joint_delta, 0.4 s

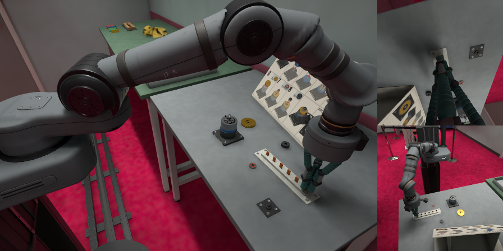R joints 22 4 65 61 -17 64 17, 642 -267 36, 0 0 -100, -87 -49 0, 5. Torso joints 833. Base. Camera 209 -477 535, 32 73 -60, 90 -43 -5

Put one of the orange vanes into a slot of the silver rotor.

R500500493503498505498496 B500500500
